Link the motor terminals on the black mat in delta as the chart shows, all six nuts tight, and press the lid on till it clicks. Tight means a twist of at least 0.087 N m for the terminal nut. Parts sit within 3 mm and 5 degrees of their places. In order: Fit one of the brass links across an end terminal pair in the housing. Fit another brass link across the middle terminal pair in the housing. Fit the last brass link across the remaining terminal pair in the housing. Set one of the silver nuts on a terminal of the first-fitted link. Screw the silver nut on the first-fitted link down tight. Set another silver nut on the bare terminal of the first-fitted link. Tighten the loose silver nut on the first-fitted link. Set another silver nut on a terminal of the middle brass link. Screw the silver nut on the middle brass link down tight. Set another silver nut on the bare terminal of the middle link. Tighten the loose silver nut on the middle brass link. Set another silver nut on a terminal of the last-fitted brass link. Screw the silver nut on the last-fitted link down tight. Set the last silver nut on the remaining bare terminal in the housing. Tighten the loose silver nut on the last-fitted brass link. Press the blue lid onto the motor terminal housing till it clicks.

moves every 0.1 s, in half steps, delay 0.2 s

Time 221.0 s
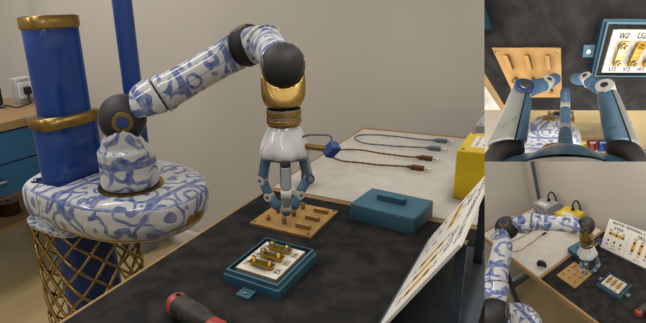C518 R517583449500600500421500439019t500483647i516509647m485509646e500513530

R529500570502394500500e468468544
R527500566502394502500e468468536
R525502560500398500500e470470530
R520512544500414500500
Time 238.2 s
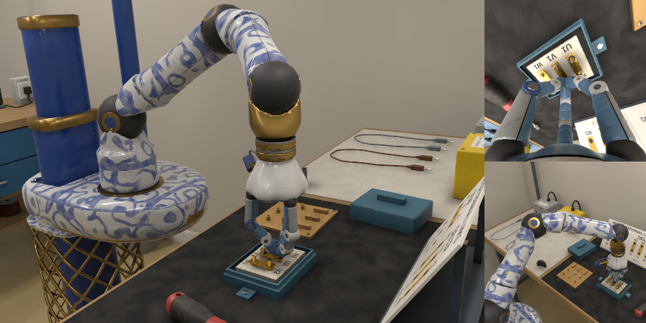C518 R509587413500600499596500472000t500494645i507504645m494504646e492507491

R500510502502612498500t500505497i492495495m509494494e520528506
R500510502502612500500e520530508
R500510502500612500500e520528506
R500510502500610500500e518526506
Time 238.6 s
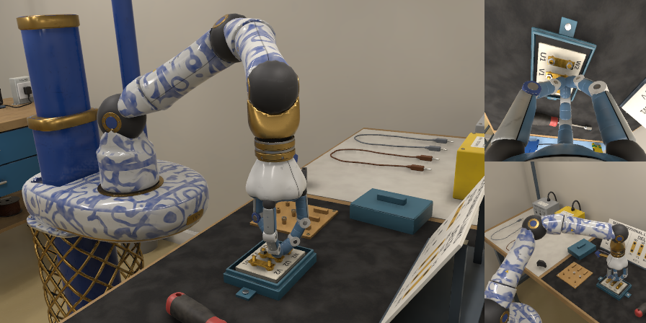C518 R509587413500600500548500412000t500494645i507504645m494504645e496512492

R500510504502610500500e516528506
R502510504502612500500e516530504
R502510502500612500500e514528504
R502510502500612500500e514526504
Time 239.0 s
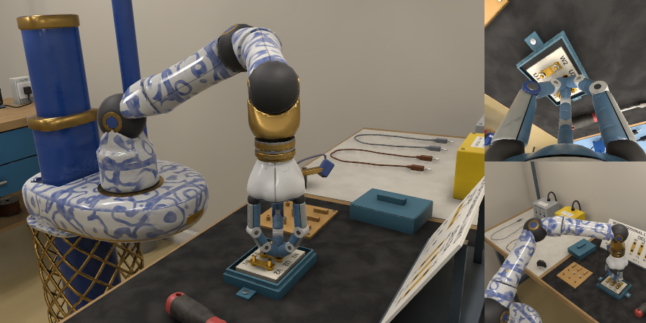C518 R509587413500600500471500404000t500494644i507504645m494504645e499517494

R502510502500612498500e514526502
R502510502500612498500e512524502
R502510502502610500500e510526502
R502510502502610500500e510526500
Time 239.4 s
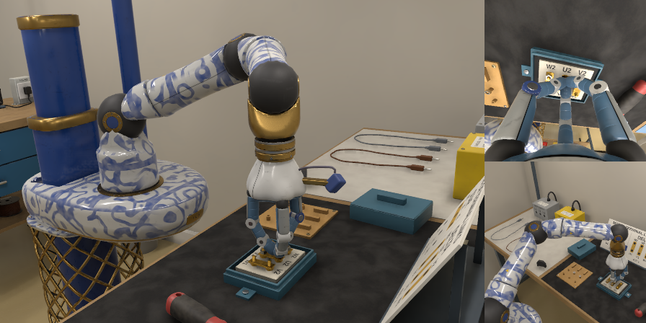C518 R509587413500600499411500454000t500494644i507504645m494504645e501521494

R502510502500612500500e510524502
R502510502500612500500e510524502
R502510502500612500500e510526500
R502510500500610500500t500505498e508524500
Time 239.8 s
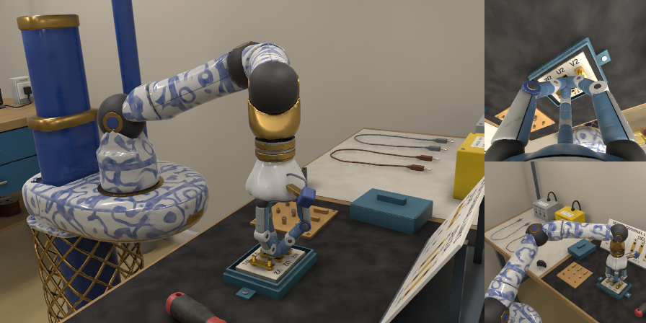C518 R509587413500600500405500532000t500494644i507504645m495504645e503525494

R502510500500602500500e506522500
R502510500502568498500e504514498
R500510500502528500500
hold
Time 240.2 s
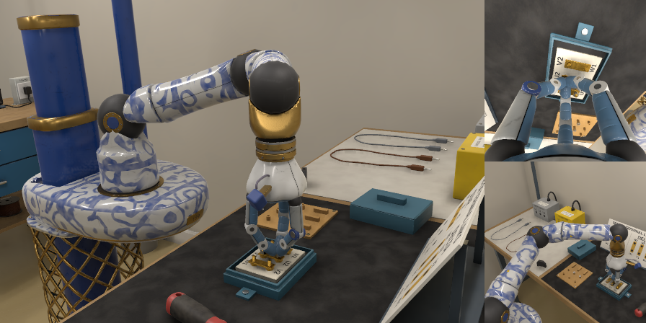C518 R509587413500600500445500584000t500494644i507504645m494504645e504529494

hold
R500506502m509494495
R500504502500498500500t500501499i495497497m505496497
R500502500500488500500t500495501i501501500m498500500
R502500500500472500500t500491502i506503502m493503501
R502500500500438500500t500492502i506504502m493504501
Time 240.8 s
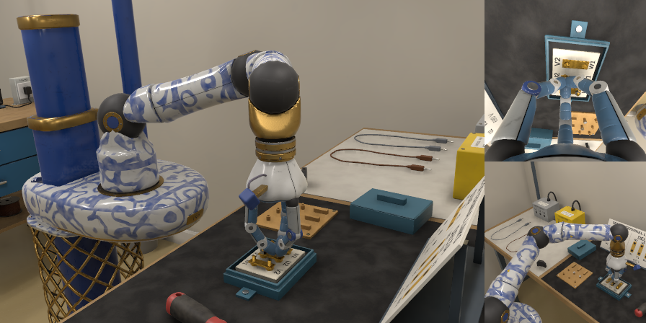C518 R509587413500600500447500585000t500493645i507504645m494504645e504528494

R500500500500408500500e496488500
R498498500500392500500
R500500500500390502500e494484500
R500500500500390500500
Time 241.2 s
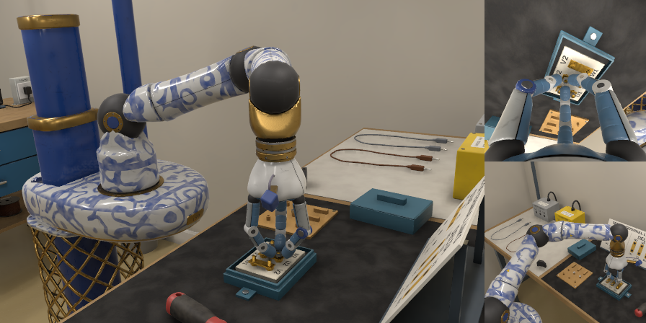C518 R509587413500600500413500549014t500485646i513507647m487507646e503526494

R500500500500388500500e492482498
R498498500500388500500
R500500500500390500500e492480498
R500500500500390500500
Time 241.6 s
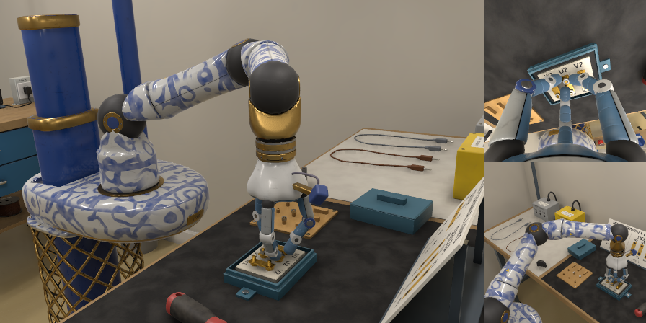C518 R509587413500600500404500471014t500485647i513508647m487508646e501521494

R500500500500390502500e490480498
R500500500500388502500
R500498500500388500500e488480496
R498498498500388500500
